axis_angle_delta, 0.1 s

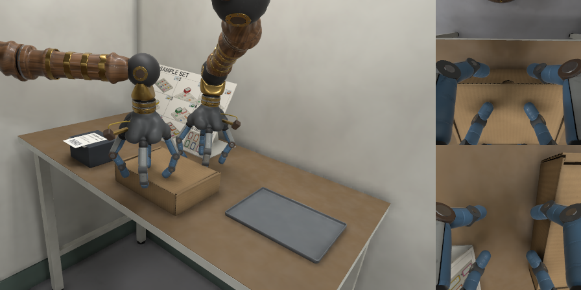R 779 -190 855, -7 2 -100, -46 89 5, 103, tips 0 -61 179, 61 1 179, 0 62 179, -62 0 179. L 558 -110 879, 4 -1 -100, -47 88 -3, 88, tips 0 55 179, 54 0 179, 1 -52 179, -53 1 179. Base. Camera -150 -555 1319, 87 30 -38, 36 -93 9

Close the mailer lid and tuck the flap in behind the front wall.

right position: 0.0 0.0 -0.1; rotation: -0.29 -0.96 0.01 0.2; gripper: 10.4; thumb: 0.0 0.0 0.0; index: 0.2 0.0 0.0; middle: 0.2 0.0 0.0; ring: 0.0 0.0 0.0
left position: -0.1 0.0 -0.2; rotation: 0.41 0.91 0.02 0.4; gripper: 9.0; thumb: 0.0 0.0 0.0; index: 0.0 0.0 0.0; middle: -0.1 -0.2 0.0; ring: -0.1 -0.1 0.0
base: 0.0 0.0 0.0
